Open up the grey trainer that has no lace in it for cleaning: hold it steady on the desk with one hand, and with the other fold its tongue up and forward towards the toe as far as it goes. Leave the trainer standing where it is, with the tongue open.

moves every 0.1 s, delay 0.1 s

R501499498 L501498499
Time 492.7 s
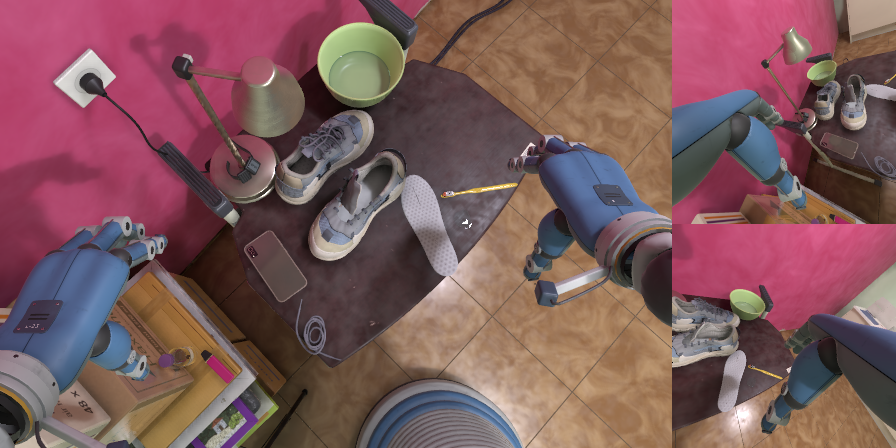C577 R577677292500600500500500600154t526483696i537667699m507668700r478668694e650540211 L427661256500600500500500400154t526517696i537333699m507332700r478331694e499526195

Lt511494502i500495498m500498500
Lt559458501i503476489m500486498r499494498
R501498499 Lt592411480i506455473m500464493r498481493
Lt581372447i509446461m501446481r494454477
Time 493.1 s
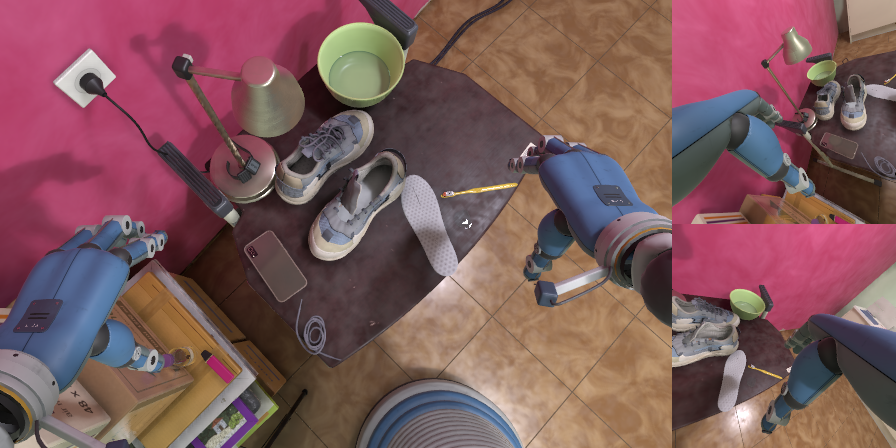C577 R577677292501600500500500600154t526483696i537667699m507668700r478668694e650540211 L427661256500600500500500400148t565495700i538320693m507323699r477328693e499526195

Lt517363426i507464470m501443468r494454474
Lt473401441m501468478r494463473
Lt469454473i501492491m500484485r497486487
Lt483488496i501494494m500496496
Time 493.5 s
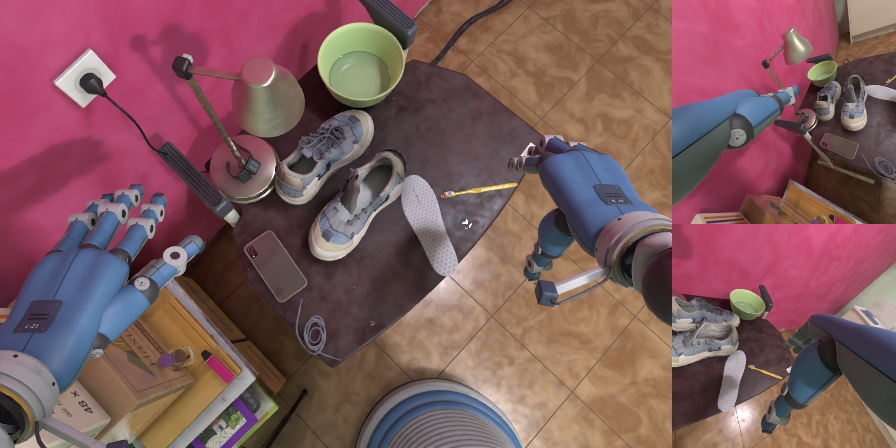C577 R577677292501600500500500600154t526483696i537667699m507668700r478668694e650540211 L427661256500600500500500400046t606343622i546280665m508263670r470276663e499526195

Lt493507511i502507506m500533522r501520516
Lt487519522i504521517m500625527r505595532
L502498498t474528526i504537526m501669467r510655486
Lt465525518i503528517m502629411r510636420
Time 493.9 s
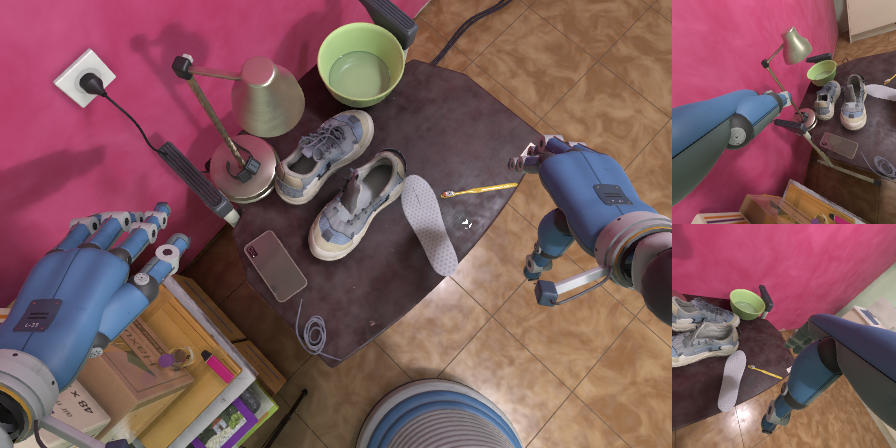C577 R577677292501600500500500600154t526483696i537667699m507668700r478668694e650540211 L427661256500600499500499400004t589352638i548297680m508346701r473336692e499526195

Lt471517508i502514507m501550414r506568410
Lt485505498i501503500
Li500500499m500499489
Rt500501500i500499500m500499500r500499500 Lt498502499r500498492
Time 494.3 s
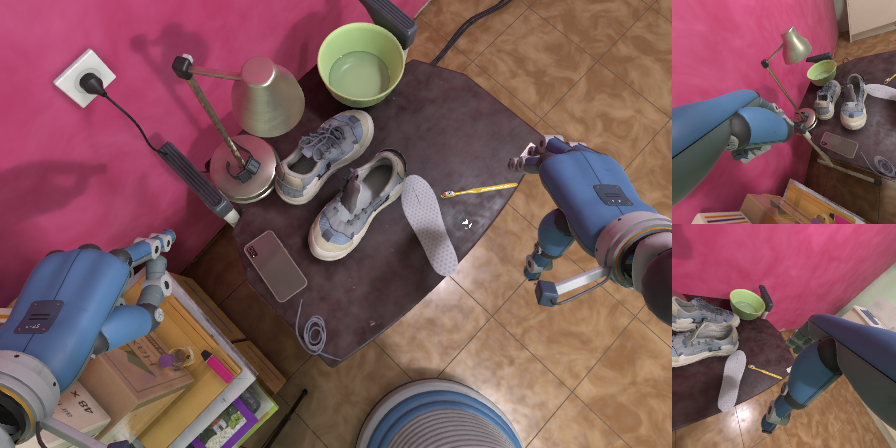C577 R577677292500600500500500600154t526483696i537667699m507668700r478668694e650540211 L427661256500600500500500400000t556372650i550326696m509436606r482441601e500526195

R499501502501499501500t500509502i500491501m500491500r500491500 L507500500t500502500i500498498
R496504506501497502500t500511502i500488501m500488500r500488500 L517503501t500503500
R491509512501495504500t500509501i500487501m500488500r500488500 L531508503501499500500t501502500r500500499
R488512517502494505500t500505500i500495500m500495500r500495500 L542511504501498501500i501495497
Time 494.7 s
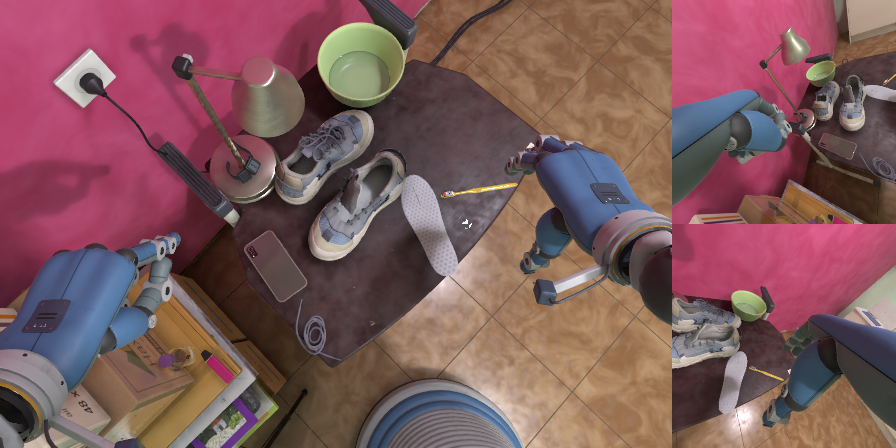C577 R576678294499600500498500600139t527492698i537656700m507658700r478658694e650541211 L430662257500600500500500400000t556375651i549330698m509436603r482439595e500526195

R484515522502493507500t500503500i500497500m500495500r500495500 L551515505500497500500
R482517524503492508500t500504500 L557517507500497500500
R480518526504491508500t500503500m500499500 L559519508500497500500i501494497
R479519526504491508500t500511501i500494501m500498500 L560520509501498500500
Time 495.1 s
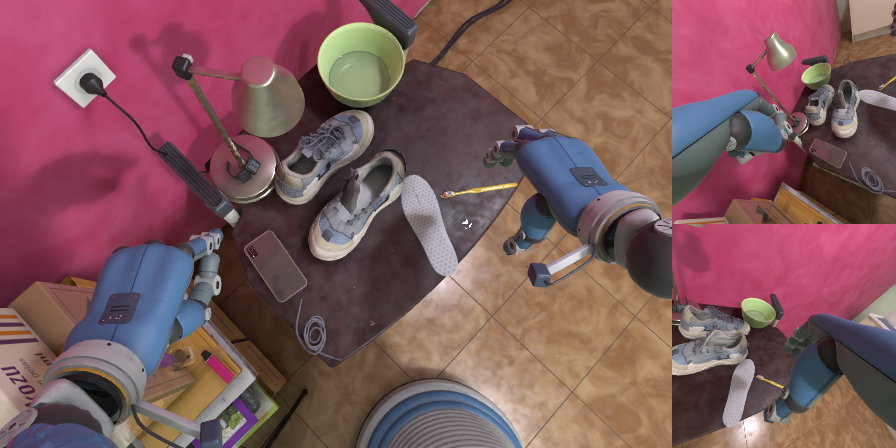C577 R569684302492600501489498599128t527497698i537651700m507652700r478652694e651548217 L447667259500600501504501400000t556377652i549331698m509436603r482440595e512525196

R479519526504491509500t500502500i500498500 L560520509501498500500
R480519526504491509500t500508501i500495500m500496500 L560520510501498499500
R480519527505491509500t500496499i500503499m500499500 L559521512501498499500e525506503
R480519527505491509500m500501500 L559521514501498499500e512501499
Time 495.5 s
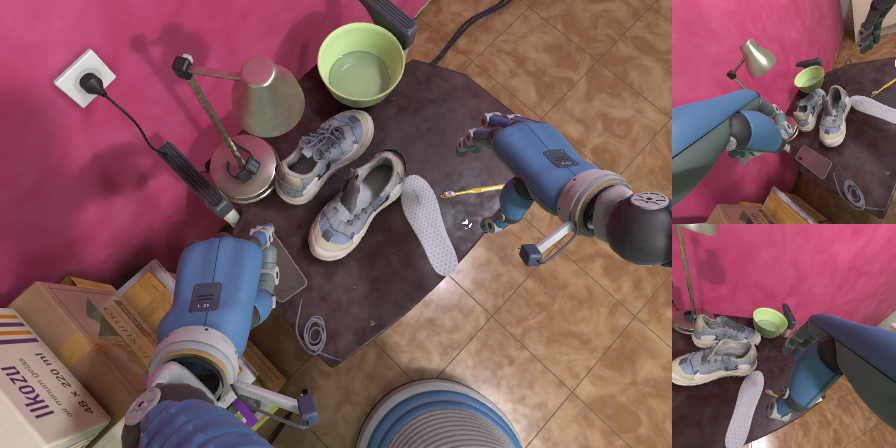C577 R561691311484599502478494597118t527504699i537647700m507649700r478652694e652558224 L467675263499600502507502400000t556377652i549331698m509436603r482440595e528528198

R480519527505491509500 L558521516501498499500e504500499
R479519526504491509500 L557521517501497499500e503502502
R480520527504491509500t500499500 L556522520501497499500e502506507
R480520527504492509500 L556522523501498499500e508512511
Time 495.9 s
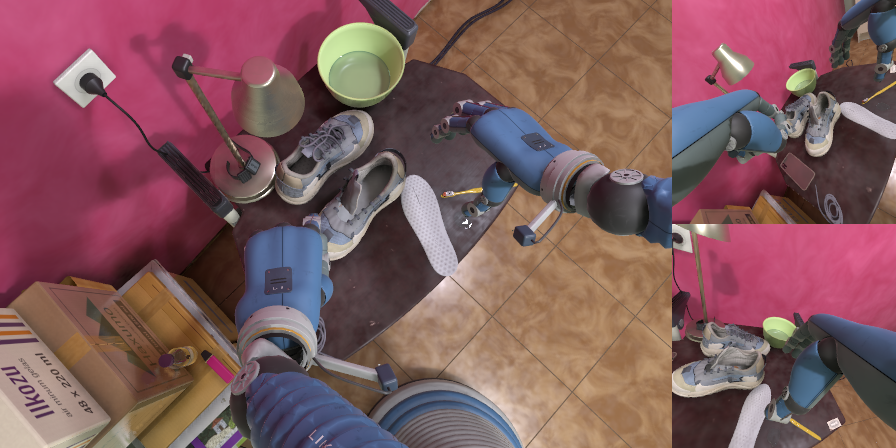C577 R553698320474597502467489594125t526499698i537650699m507651700r478652694e652571230 L486683269499600502511502401000t556377652i549331698m509436603r482440595e534528197

R480521527505492509500 L554523526501498499500e510516516
R480521527505492509500 L552524529502498499500e509520519
R479521527505492509500 L548524533502497499500e507523523
R479521528505492508500 L543525537502497499500e507527526
